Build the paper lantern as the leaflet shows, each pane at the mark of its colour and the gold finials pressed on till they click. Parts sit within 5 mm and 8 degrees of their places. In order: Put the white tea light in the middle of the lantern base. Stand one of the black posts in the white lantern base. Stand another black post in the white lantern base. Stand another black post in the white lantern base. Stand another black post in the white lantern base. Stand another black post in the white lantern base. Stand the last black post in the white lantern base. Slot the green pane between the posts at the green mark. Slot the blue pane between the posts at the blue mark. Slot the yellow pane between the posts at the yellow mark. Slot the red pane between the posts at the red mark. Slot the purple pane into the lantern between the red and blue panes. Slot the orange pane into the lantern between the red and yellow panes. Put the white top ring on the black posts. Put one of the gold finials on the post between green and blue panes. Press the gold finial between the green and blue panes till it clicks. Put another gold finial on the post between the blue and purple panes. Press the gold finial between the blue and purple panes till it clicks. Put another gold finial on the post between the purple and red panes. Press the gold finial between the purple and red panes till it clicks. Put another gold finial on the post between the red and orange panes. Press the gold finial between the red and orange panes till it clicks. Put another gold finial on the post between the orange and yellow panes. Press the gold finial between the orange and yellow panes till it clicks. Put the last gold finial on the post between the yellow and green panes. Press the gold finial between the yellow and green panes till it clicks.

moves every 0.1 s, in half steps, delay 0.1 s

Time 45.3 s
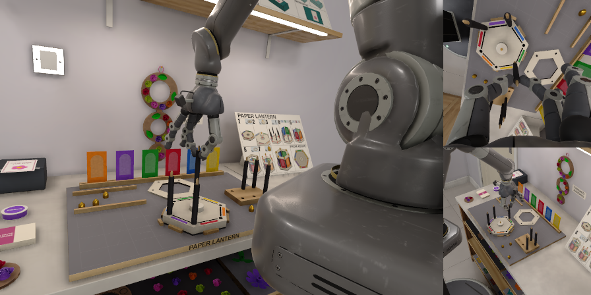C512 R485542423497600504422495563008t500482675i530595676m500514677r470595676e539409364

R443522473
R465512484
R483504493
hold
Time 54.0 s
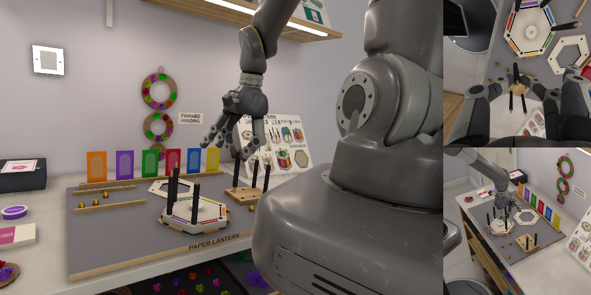C512 R514538416495600505423494563009t500483675i530603673m500514677r470594677e549404349

R463536421
R474536441497500500500
R486528462
R495514484
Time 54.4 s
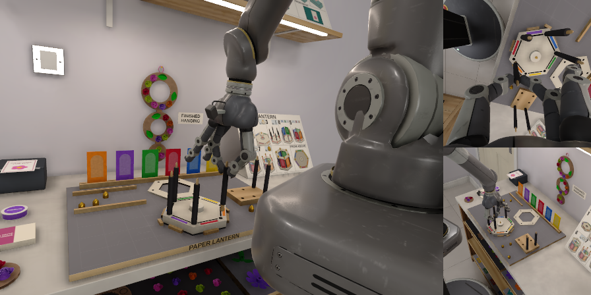C512 R507545401496600504423494563009t500483675i530603673m500514677r470594677e548403343

R498504496
hold
hold
hold
hold
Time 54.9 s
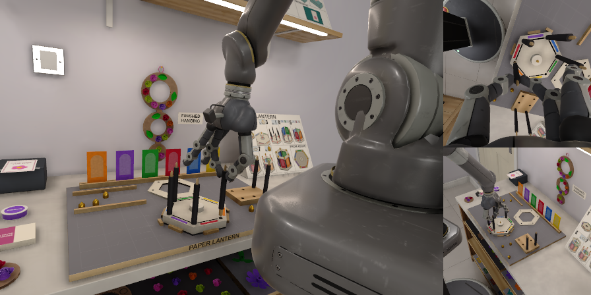C512 R506546400495600503423494563009t500483675i530603673m500514677r470594677e548403344

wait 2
R502504501
R502508501
R500508500
R500508500
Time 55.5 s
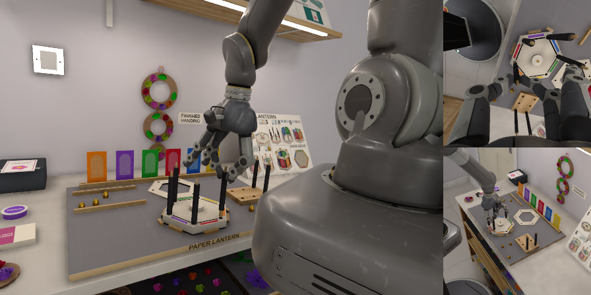C512 R506547400495600503423494563009t500483675i530603673m500514677r470594677e547403345

R500510500
R500510500
R500510500
R500508500
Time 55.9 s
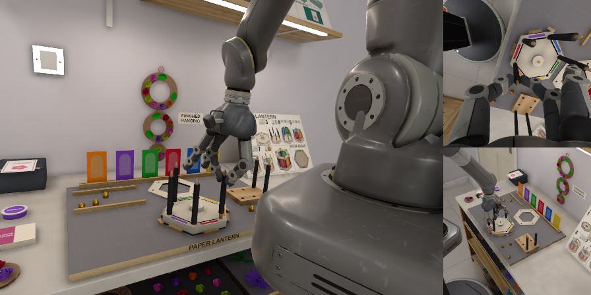C512 R506550400495600503423494563009t500483675i530603673m500514677r470594677e547404347

R500508500
R500510500
R500510500
R500508500t500504499i500503499m500493498
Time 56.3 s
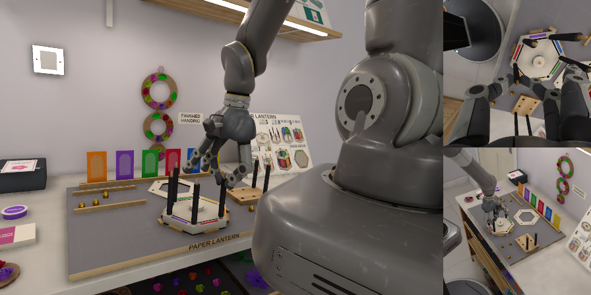C512 R506552400495600503423494563009t500483675i530603673m500514677r470594677e546404349

R500504500t500501500i500501500m500499500
R500502500t500498500m500501500
Rt500497500i500499501m500503500
Rt500496499m500503499
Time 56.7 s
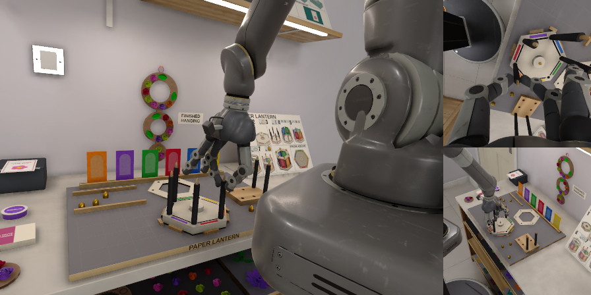C512 R506553400495600503423494563012t500481676i530603673m500516678r470594677e546404351

Rt500496500i500502499m500504500r500502499
Ri500510493r500514493
Rt500497500i500510493m500503500r500517491
R500494500t500496500i500514489m500505500r500516490
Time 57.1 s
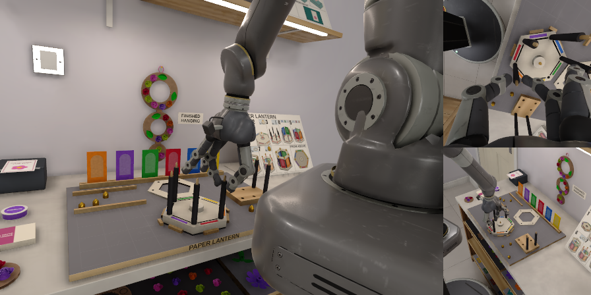C512 R506553400495600503423494563019t500477676i530607671m500520678r470602673e546404351

R501486498i500512491r500515490
R500466500i500510492r500514490
R502448501r500510492
R509450511i500505496
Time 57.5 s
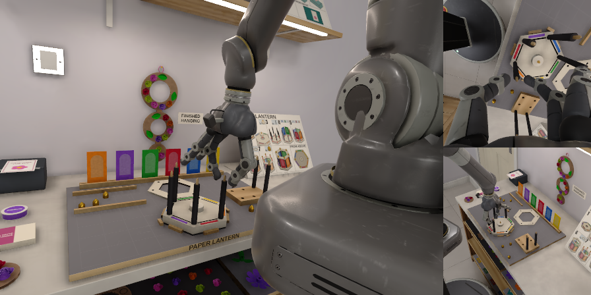C512 R506547400495600504423494563027t500474676i530615665m500524678r470622660e547403346

R518464526i500505496r500503497
R533482546i500505496r500505496
R546498566i500505496
R556504576i500505496r500503497
